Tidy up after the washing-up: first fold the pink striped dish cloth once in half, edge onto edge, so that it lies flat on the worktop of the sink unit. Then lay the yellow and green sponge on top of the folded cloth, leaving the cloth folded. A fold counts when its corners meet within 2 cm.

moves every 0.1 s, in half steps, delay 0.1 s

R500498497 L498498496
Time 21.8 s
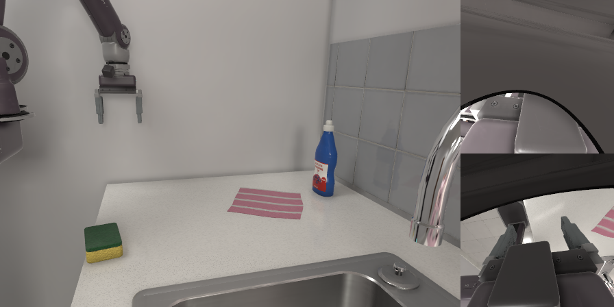C514 R422537475500600499596501526094e404431428 L333518454500600500596500526094e312422401

R518504494500504500500
R547512488501508498500
R579522483501514498500
R604530480500518497500
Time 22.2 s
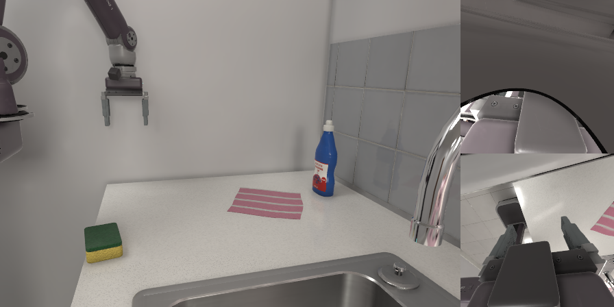C514 R429539474500600499597500523094e406432428 L333518454500600500596500526094e312422401

R618536478500520497500
R622536476501520496500
R622536476501522496500
R621534475501522496500
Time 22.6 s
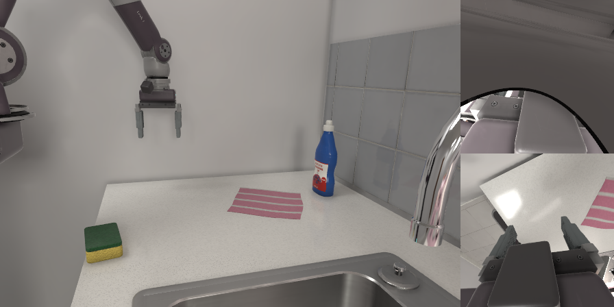C514 R451546470500600499600500510094e420439431 L333518454500600500596500526094e312422400

R622534476501520496500
R622536476501520496500
R622536476501522496500
R620534477499522494500
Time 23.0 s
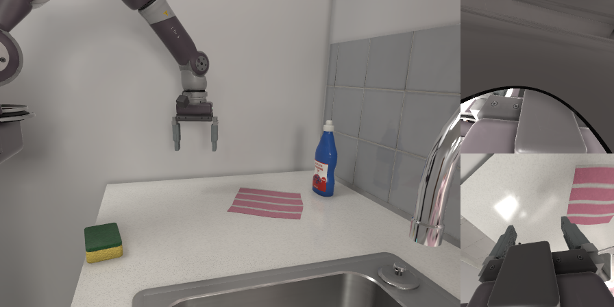C514 R480555465501600499600499492094e436450432 L333518454500600500596500526094e312422400

R603530479499518494500
R580522481501514496500
R550512488
hold
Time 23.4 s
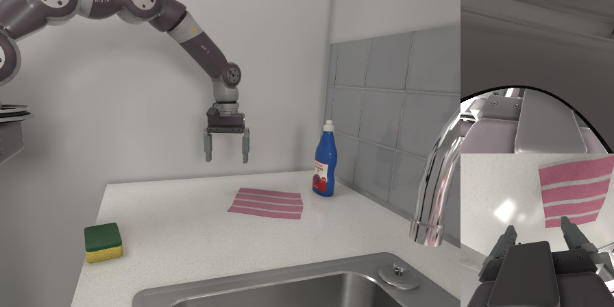C514 R499561462502600499598498481094e449463432 L333518454500600500596500526094e312422400

hold
R498498499
R498498499501502498500
hold
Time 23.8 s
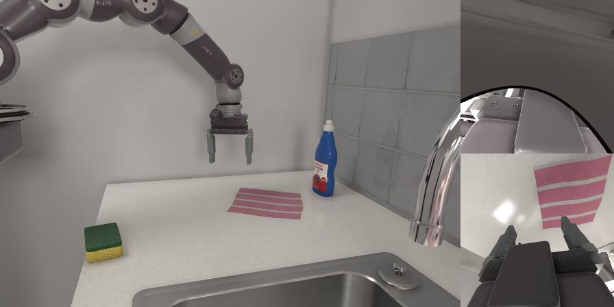C514 R501562461503600499598497480094e450464431 L333518454500600500596500526094e312422400

R500498497500500500460
R505508509500500500460
R512524527501500498460
R516540541504500498470
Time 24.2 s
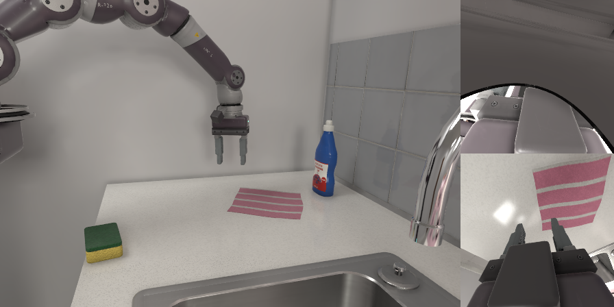C514 R502563463503600500598497479046e451466432 L333518454500600500596500526094e312422400

R523546548
R523552551504498498500
R523556548507498498500
R518558539e514584518
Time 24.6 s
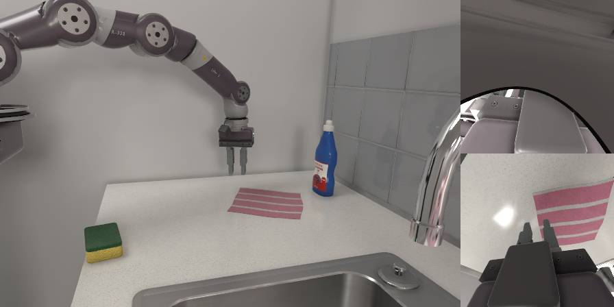C514 R507574473504600502598497480026e454480437 L333518454500600500596500526094e312422400

R512560527e511580516 Le503502502
R506552515
R501538506
R498524499
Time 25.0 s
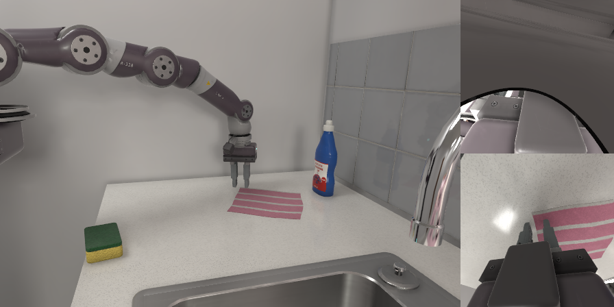C514 R510586479504600503598497480026e456497441 L333518454500600500596500526094e312422400

R500518497
R500512497
hold
L502500501
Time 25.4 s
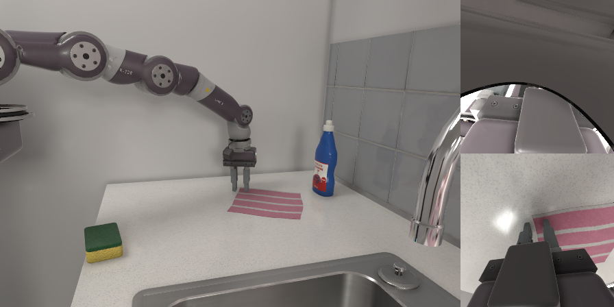C514 R510589479505600504598496480026e456502441 L332518454500600501596500526094e312422400

hold
R498510499501500498493
hold
R502510497500500497493
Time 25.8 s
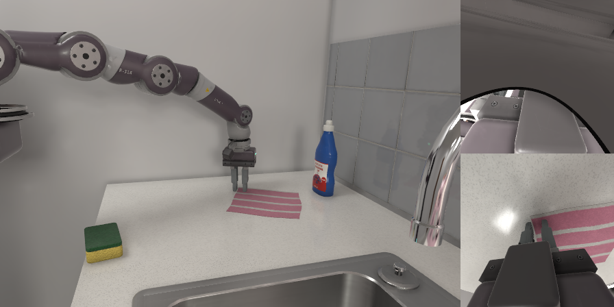C514 R510589479504600504598497480020e456502441 L333518454500600500596500526094e312422401

hold
R500510497500500500495
hold
R498510496500500500497
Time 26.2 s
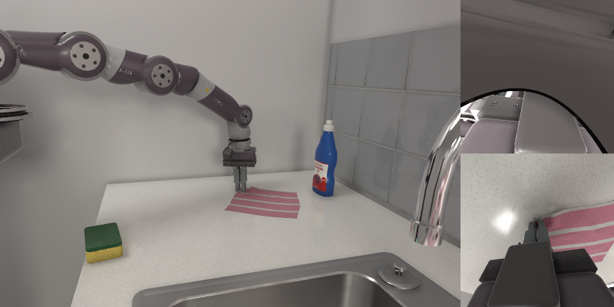C514 R510589479505600504598496480007e456502441 L333518454500600500597500526094e312422401

hold
R497510498500500500497
hold
hold
R495510496502500501504
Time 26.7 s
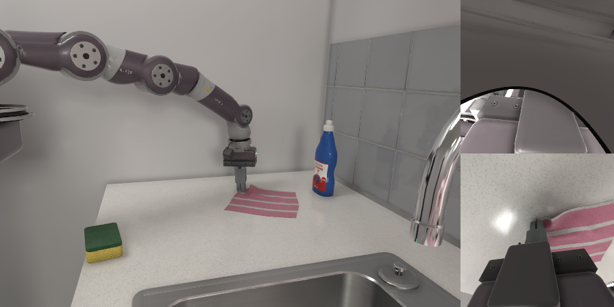C514 R510589479506600504598495480002e456502441 L333518454500600500596500526094e312422401

hold
hold
hold
hold
R505488496502500497500
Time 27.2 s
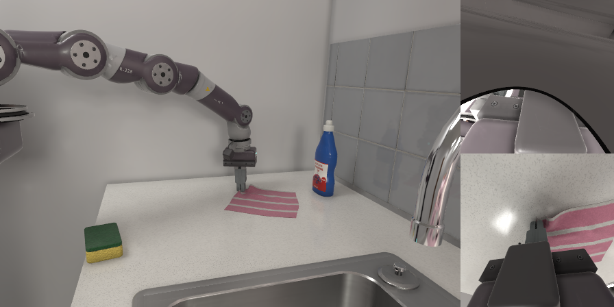C514 R510589479506600504598495480002e456501441 L333518454500600500596500526094e312422401

R516466492505500494500
R527448491507500491500
R533446487507500488500
R539450485507500488500
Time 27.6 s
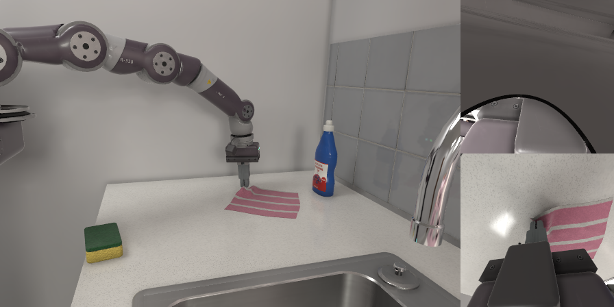C514 R514583478510599507598492480002e457494439 L333518454500600500597500526094e312422401

R545456484506500489500
R547466486506500489500
R541474486505500491500
R523484493502500494500
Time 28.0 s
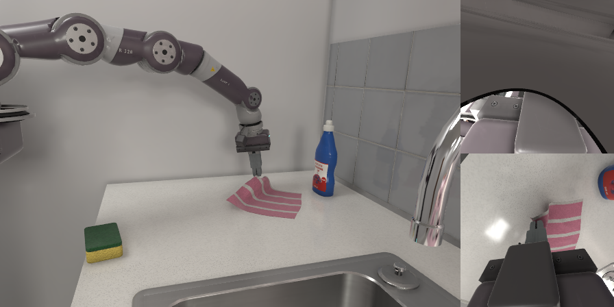C514 R524574475518598512597485479002e459489436 L333518454500600500596500526094e312422401

hold
hold
hold
hold
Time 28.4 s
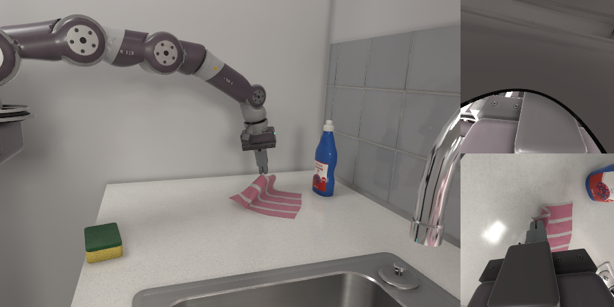C514 R527573475520597513596483479002e460490435 L333518454500600500596500526094e312422400

R500498497
R515500494503500492500
R539502489509500479500
R557508486512500471500
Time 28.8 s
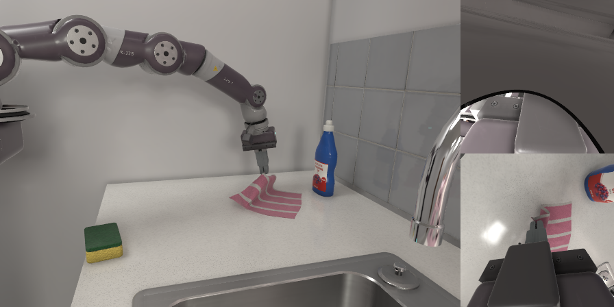C514 R528573475522597514596481479002e460490435 L333518454500600500596500526094e312422401

R565518485513500470500
R562530485512500471500
R557538486511502473500
R546536490509502479500
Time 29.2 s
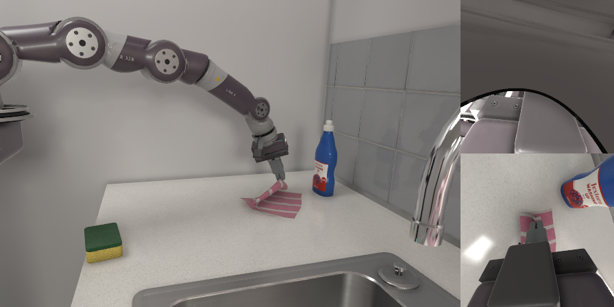C514 R541577472540589522591464477002e462496431 L333518454500600500596500526094e312422401

R532528492507500485500
R518516494
hold
R498498499501500498500
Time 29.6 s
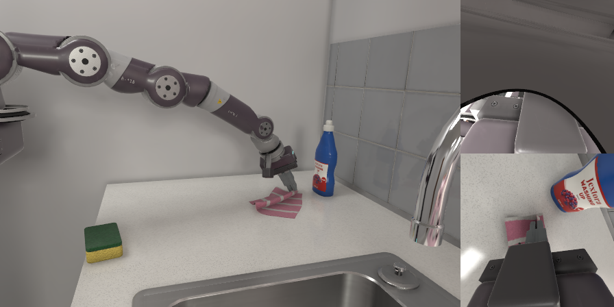C514 R549584470550583525586456475002e462509428 L333518454500600500596500526094e312422400

hold
hold
R495498496
R495498496500500500513
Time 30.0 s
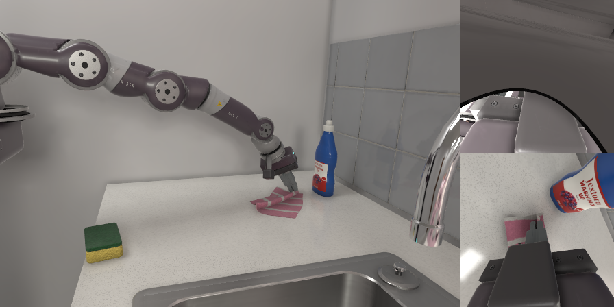C514 R549584471550583526586456474002e462510428 L333518454500600500596500526094e312422400

hold
R497496498
hold
hold
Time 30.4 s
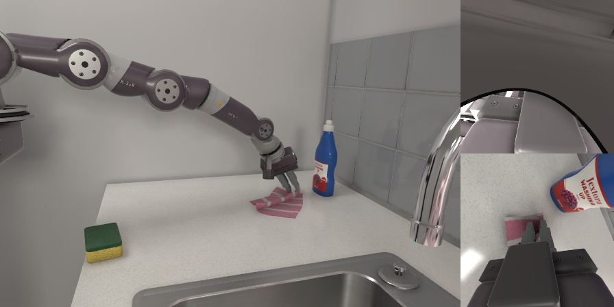C514 R549584470550583526586456474015e462510428 L333518454500600500596500526094e312422401

hold
R500496497501500498500
R509496495503500490500
R519498492506500482500
R522504492507502485500
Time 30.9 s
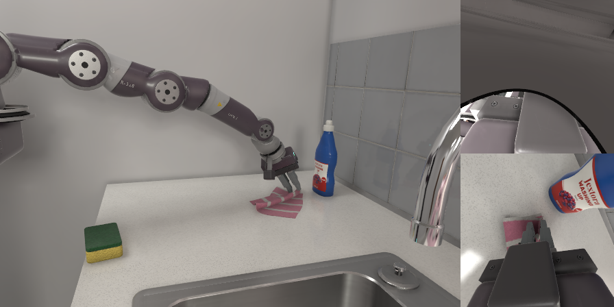C514 R550584470551582526585455474015e462510428 L333518454500600500596500526094e312422401

R516504492505502491500
R508480493500500497500
R498452493496498505500
R474442482493492515500
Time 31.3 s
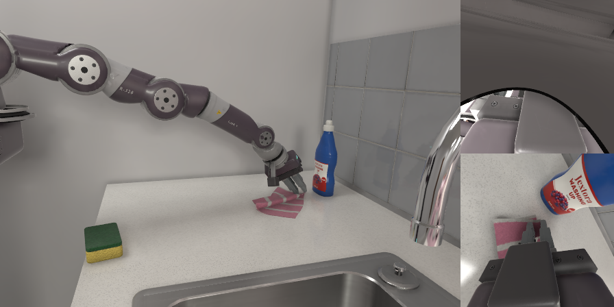C514 R555584469558576528581448472015e462513427 L333518454500600500596500526094e312422401

R449446465490484525500
R429454448490478533500
R417466438489472537500
R409472434489470537500
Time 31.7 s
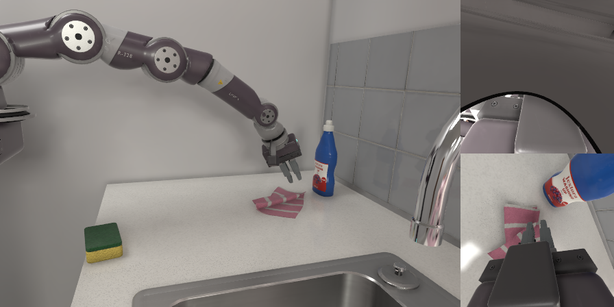C514 R548574464546584528589458481015e464491423 L333518454500600500596500526094e312422401

R409472434489470537500
R412472434487472536500
R415474436487472536500
R429476448489476530500
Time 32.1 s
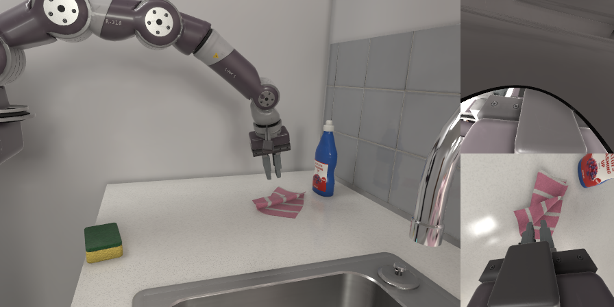C514 R528567449514595527598484506015e463476416 L333518454500600500596500526094e312422401

R449482461493484522500
R470490479496492515500
R488496493498496506500
hold
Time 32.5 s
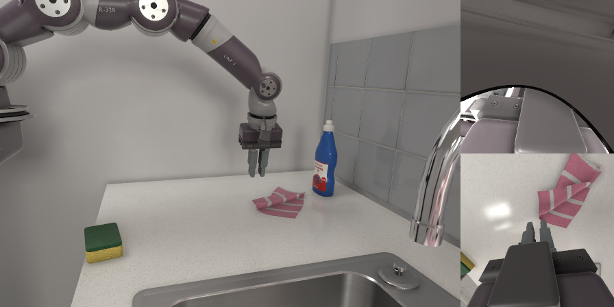C514 R517563441495597523598500519015e462471413 L333518454500600500596500526094e312422401

hold
hold
hold
R495496496
hold
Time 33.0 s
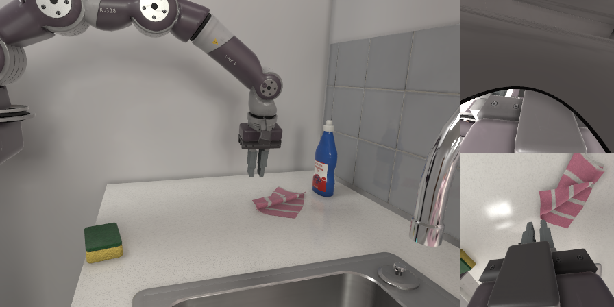C514 R517564441495597523598501519015e462471413 L333518454500600500596500526094e312422401

hold
hold
R497502510497514500509
R499506524494528498500
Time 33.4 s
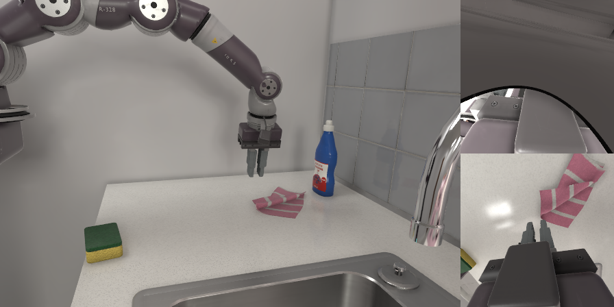C514 R517563441495597523598501519015e462471413 L333518454500600500596500526094e312422401

R499510534490538497500
R499512540488544496500
R500514543488546496500
R499514540490546497500
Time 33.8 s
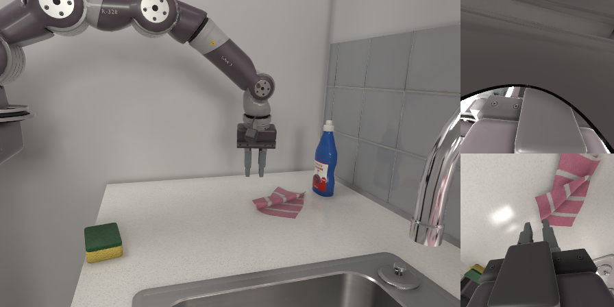C514 R517566447501599516600500493024e460471419 L333518454500600500596500526094e312422401

R499514540490548497500
R498514539488546499500
R498510532490538497500
R498506522492528497500
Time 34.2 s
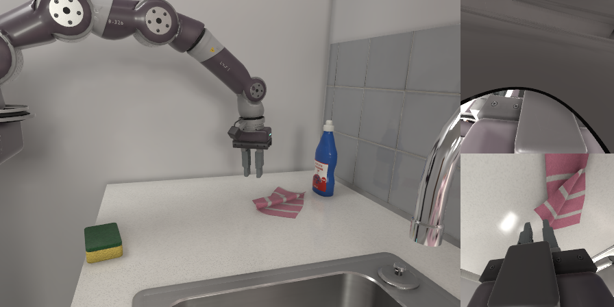C514 R517569455507600507593496464024e459476427 L333518454500600500596500526094e312422401

R499502512497516498500
hold
hold
hold
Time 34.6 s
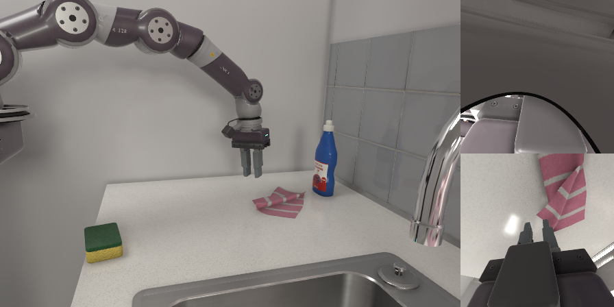C514 R517571460509600501585493448024e458479431 L333518454500600500596500526094e312422401

hold
R499520492499502504500
R500544487499506507500
R501560488499506507500
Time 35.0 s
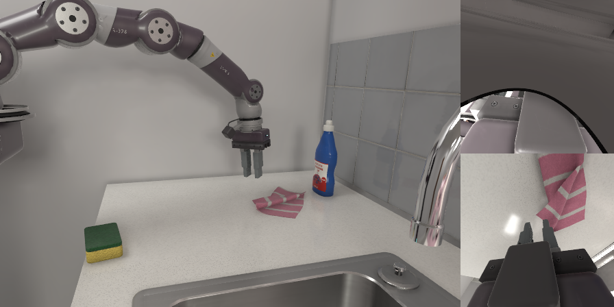C514 R517571460509600501585493448024e459481431 L333518454500600500596500526094e312422401

R501562493499504504500
R499552494e509548502
R498536496e508530503
R498524499
